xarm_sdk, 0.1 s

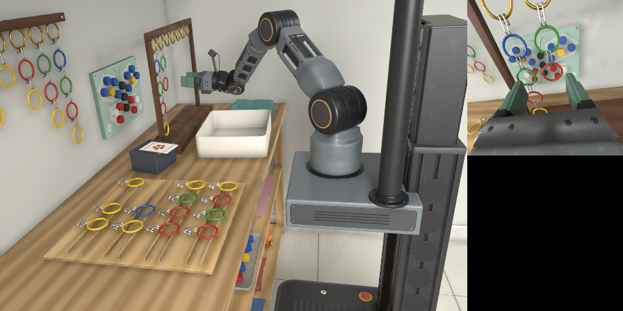R 599 -367 256, 99 6 9, 6 -100 -2, 67. Base. Camera 95 1028 580, 22 -89 -40, -98 -21 -7
arm.set_servo_cartesian([598.7, -367.0, 256.1, -15.4, -84.9, -161.1])
arm.set_gripper_position(610)
base.move(0.0, 0.0, 0.0)

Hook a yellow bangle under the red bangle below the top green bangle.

arm.set_servo_cartesian([562.9, -336.3, 255.9, -139.7, -85.0, -35.0])
